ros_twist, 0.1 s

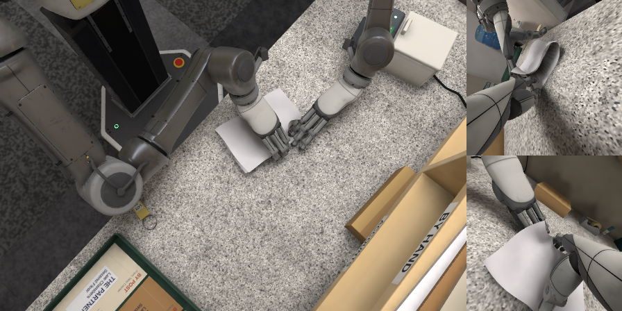R 478 34 13, -8 1 -100, 98 -16 -8, 104, tips 6 -36 117, 25 138 117, 7 138 117, -12 139 113. L 605 163 -7, 36 -10 -93, 32 95 3, 40, tips 30 -104 101, 29 -155 104, 5 -165 110, -19 -156 105. Camera 623 -233 953, -15 17 -97, 75 66 -1

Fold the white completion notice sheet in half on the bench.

right_twist: {linear: {x: -0.011, y: -0.003, z: 0.003}, angular: {x: 0.00, y: 0.00, z: 0.00}}
right_gripper: {position: 0.104}
right_thumb: {thumb_x: 0.000, thumb_y: 0.000, thumb_z: 0.000}
right_index: {index_x: 0.000, index_y: 0.000, index_z: 0.000}
right_middle: {middle_x: 0.000, middle_y: 0.000, middle_z: 0.000}
right_ring: {ring_x: 0.000, ring_y: 0.000, ring_z: 0.000}
left_twist: {linear: {x: 0.000, y: 0.000, z: 0.000}, angular: {x: 0.00, y: 0.00, z: 0.00}}
left_gripper: {position: 0.040}
left_thumb: {thumb_x: -0.010, thumb_y: 0.010, thumb_z: 0.008}
left_index: {index_x: 0.000, index_y: 0.000, index_z: 0.000}
left_middle: {middle_x: 0.000, middle_y: 0.000, middle_z: 0.000}
left_ring: {ring_x: 0.000, ring_y: 0.000, ring_z: 0.000}
